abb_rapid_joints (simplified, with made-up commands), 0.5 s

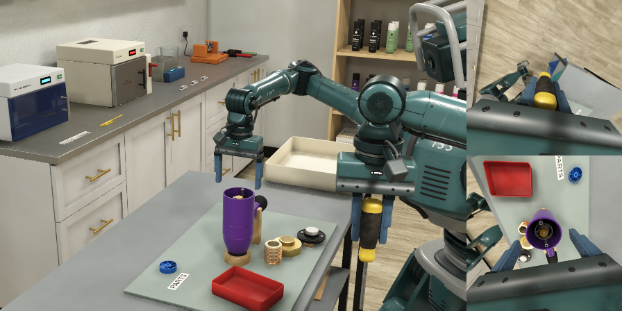R joints 123 66 -119 109 -78 87 -10, 419 -329 1058, 1 0 -100, 77 -64 1, 96. L joints 141 52 -119 95 -60 101 100, 428 297 1215, 0 1 -100, 88 -47 0, 29. Torso joints 430. Base. Camera 889 999 1622, -31 -89 -33, -95 32 2
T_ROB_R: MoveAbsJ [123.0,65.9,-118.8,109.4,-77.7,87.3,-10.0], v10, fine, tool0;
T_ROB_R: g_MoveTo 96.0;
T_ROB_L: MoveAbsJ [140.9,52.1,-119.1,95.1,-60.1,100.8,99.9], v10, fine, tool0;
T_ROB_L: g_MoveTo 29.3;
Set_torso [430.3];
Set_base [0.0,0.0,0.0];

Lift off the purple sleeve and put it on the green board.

T_ROB_R: MoveAbsJ [120.3,66.9,-119.9,110.6,-80.3,84.8,-9.2], v60, fine, tool0;
T_ROB_L: MoveAbsJ [140.9,52.1,-119.1,95.1,-60.1,100.9,99.9], v10, fine, tool0;
T_ROB_L: g_MoveTo 1.0;
Set_base [0.0,0.1,0.0];
